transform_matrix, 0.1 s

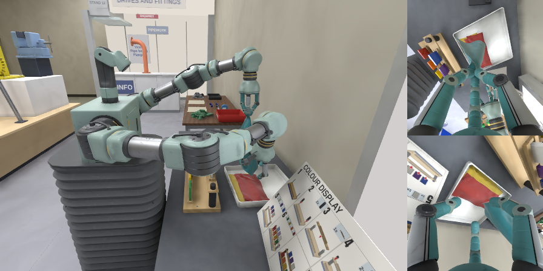R 609 -156 201, 2 38 -93, -13 92 37, 60, tips 0 -38 147, 33 19 146, -33 19 146. L 624 49 379, 7 0 -100, 99 12 7, 0, tips 0 7 148, 6 -5 149, -8 -5 149. Base. Camera 331 -830 617, 9 93 -37, 100 -9 1
right matrix: -0.991 -0.130 0.018 0.609 -0.114 0.920 0.376 -0.156 -0.065 0.371 -0.926 0.201; gripper: 0.060; thumb: 0.000 -0.038 0.147; index: 0.033 0.019 0.146; middle: -0.033 0.019 0.146
left matrix: -0.117 0.991 0.066 0.624 0.993 0.117 -0.002 0.049 -0.010 0.066 -0.998 0.379; gripper: 0.000; thumb: 0.000 0.007 0.148; index: 0.006 -0.005 0.149; middle: -0.008 -0.005 0.149
base: 0.000 0.000 0.000

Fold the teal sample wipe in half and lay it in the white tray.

right matrix: -0.991 -0.130 0.018 0.609 -0.114 0.919 0.376 -0.156 -0.065 0.371 -0.926 0.201
left matrix: -0.304 0.950 0.066 0.624 0.952 0.305 -0.006 0.050 -0.026 0.061 -0.998 0.379; gripper: 0.007; thumb: 0.000 -0.008 0.140; index: -0.013 0.007 0.136; middle: 0.010 0.006 0.137
